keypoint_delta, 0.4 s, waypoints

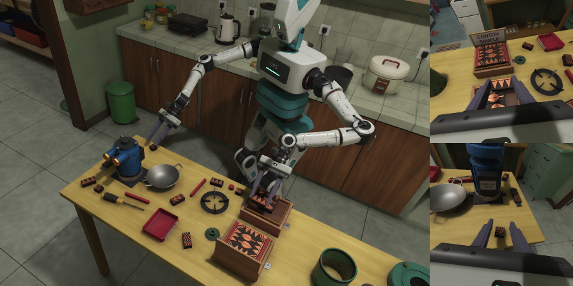R -253 997 1171, -54 64 -54, -71 0 71, 47. L 243 924 759, -38 71 -60, -85 0 53, 58. Base. Camera 1056, 4 65 76, 100 -7 0

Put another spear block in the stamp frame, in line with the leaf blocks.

R500500500 L519507481513501488499500503 B500500500
